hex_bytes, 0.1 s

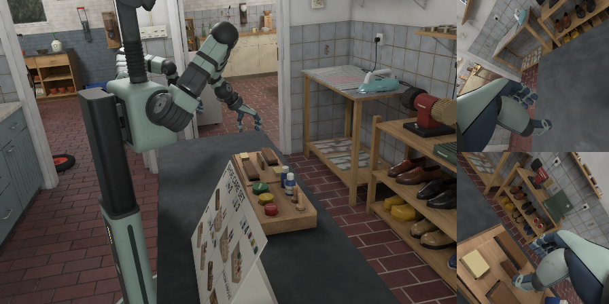R 43 506 1435, -1 100 0, 96 1 27, 52, tips 13 7 104, 18 72 106, 4 71 105, -11 72 102. L -201 525 1767, 0 100 0, -67 0 -74, 41, tips 13 -13 105, 17 -66 105, 3 -66 106, -10 -66 102. Base. Camera 728, -3 39 92, 100 8 0

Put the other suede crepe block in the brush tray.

7EF7FA7D38008008005B18008008008008008008008008008008008008008008008008008007DC800800800800800800800800800800800800800800800
